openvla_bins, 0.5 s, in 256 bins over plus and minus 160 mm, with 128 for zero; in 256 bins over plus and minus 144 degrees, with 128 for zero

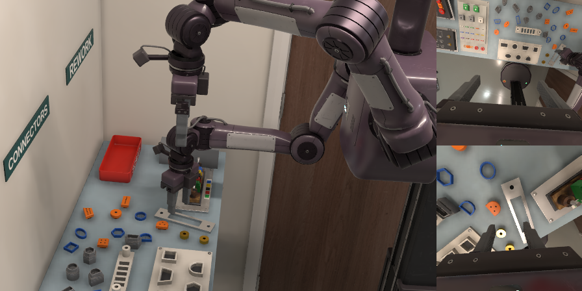R -111 165 1796, -7 86 50, 58 -37 72, 53. L -71 -40 1277, -7 86 51, 1 -51 86, 110. Base. Camera 1138, 7 -86 -51

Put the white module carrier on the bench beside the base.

89 150 76 126 155 144 123 128 128 128 128 128 128 255 128 128 128
